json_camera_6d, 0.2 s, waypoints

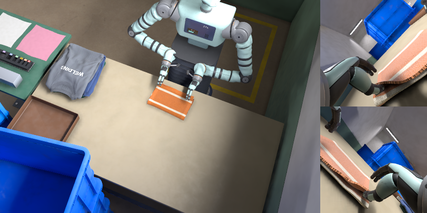R 5 -155 2151, -25 85 46, -28 39 -88, 37, tips 13 14 105, 18 64 105, 3 65 105. L 183 -62 2110, -25 85 46, 27 -39 88, 37, tips 13 -14 104, 18 -64 105, 3 -65 105. Base. Camera 2671, 5 -47 -88
{"right": {"position": [0.005, -0.155, 2.151], "rotation": [0.926, 0.352, -0.138, -0.280, 0.391, -0.877], "gripper": 0.037, "thumb": [0.013, 0.014, 0.105], "index": [0.018, 0.064, 0.105], "middle": [0.003, 0.065, 0.105]}, "left": {"position": [0.183, -0.062, 2.110], "rotation": [-0.928, -0.346, 0.137, 0.274, -0.388, 0.880], "gripper": 0.037, "thumb": [0.013, -0.014, 0.104], "index": [0.018, -0.064, 0.105], "middle": [0.003, -0.065, 0.105]}, "base": [0.000, 0.000, 0.000]}

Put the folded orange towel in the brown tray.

{"right": {"position": [0.010, -0.165, 2.155], "rotation": [0.926, 0.352, -0.138, -0.280, 0.391, -0.877], "gripper": 0.037, "thumb": [0.013, 0.014, 0.104], "index": [0.017, 0.064, 0.105], "middle": [0.003, 0.065, 0.105]}, "left": {"position": [0.189, -0.076, 2.116], "rotation": [-0.926, -0.351, 0.137, 0.278, -0.391, 0.877], "gripper": 0.037, "thumb": [0.013, -0.014, 0.105], "index": [0.018, -0.064, 0.105], "middle": [0.003, -0.065, 0.105]}, "base": [0.000, 0.000, 0.000]}
